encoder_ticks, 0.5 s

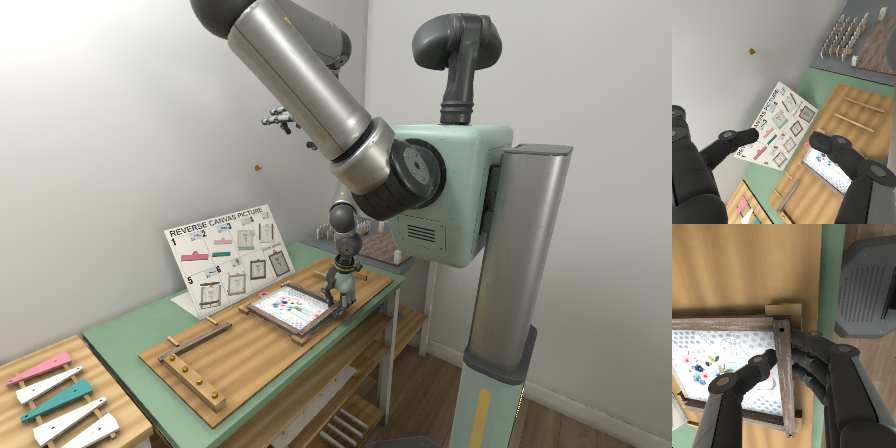R joints 90 -6 -122 114 -68 -23 28, 348 21 46, 22 -3 -98, -98 -2 -22, 11, tips 0 -15 144, 23 14 146, 0 14 146, -23 14 147. L joints 146 33 -99 128 -62 2 -146, 498 14 547, 68 -35 -65, -73 -45 -52, 53, tips 0 36 132, 23 -103 129, 0 -34 134, -23 -102 129. Torso joints 794. Base. Camera -177 715 611, 57 -76 -32, -79 -61 2
3068,1983,662,3344,1269,1786,2363,11,0,-15,144,23,14,146,0,14,146,-23,14,147,3711,2429,921,3504,1345,2076,388,53,0,36,132,23,-103,129,0,-34,134,-23,-102,129,794,0,0,2048

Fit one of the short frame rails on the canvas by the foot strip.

3062,2016,663,3344,1305,1797,2310,0,0,6,134,23,0,140,0,0,140,-23,0,141,3711,2428,921,3504,1345,2076,388,53,0,36,132,23,-102,130,0,-35,134,-23,-102,129,794,0,0,2048
